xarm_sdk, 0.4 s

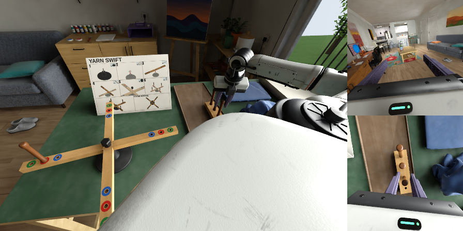R 229 -641 100, 13 -23 -97, -88 -48 0, 36. L 2 657 388, 90 42 -7, 42 -91 0, 128. Base. Head -55 44. Camera 117 -68 537, 41 -59 -69, -82 -57 0
right.set_servo_cartesian([229.2, -641.1, 100.5, -179.9, -15.0, -61.3])
right.set_gripper_position(241)
left.set_servo_cartesian([1.8, 656.7, 388.4, -176.8, -85.9, 21.9])
left.set_gripper_position(850)
base.move(0.0, 0.0, 0.0)
head.move(-55.0, 44.0)

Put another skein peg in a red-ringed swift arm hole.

right.set_servo_cartesian([228.8, -640.5, 95.7, -179.8, -15.1, -61.3])
right.set_gripper_position(221)
left.set_servo_cartesian([1.5, 657.0, 388.0, -177.2, -85.9, 22.4])
head.move(-54.9, 44.0)
